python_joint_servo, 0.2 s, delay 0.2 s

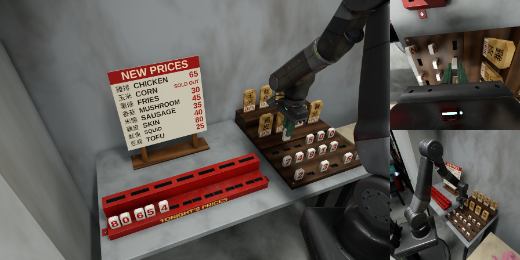R joints -24 34 103 0 44 -87, 460 107 87, 0 0 -100, 93 36 0, 11. Torso joints 490. Base. Camera -294 399 685, 79 5 -61, 3 -100 -5
arm.servo_j([-0.420, 0.587, 1.796, -0.001, 0.760, -1.517])
arm.gripper.move(0.011)
torso.move(0.490)
base.move(0.000, 0.000, 0.000)

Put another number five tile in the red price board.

arm.servo_j([-0.624, 0.524, 1.828, 0.003, 0.794, -1.316])
arm.gripper.move(0.000)
